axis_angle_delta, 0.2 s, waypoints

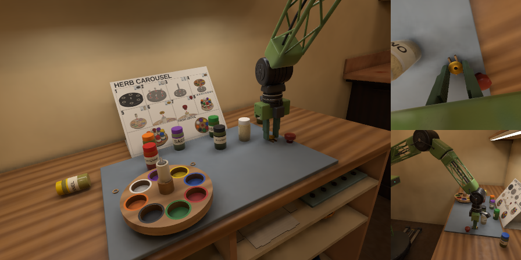R 1023 -242 21, 0 0 -100, -14 -99 0, 28. Base. Camera 512 274 372, 84 -37 -39, -44 -89 -11

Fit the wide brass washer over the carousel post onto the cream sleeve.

position: -0.4 1.4 1.8; gripper: 0.0
base: 0.0 0.0 0.0
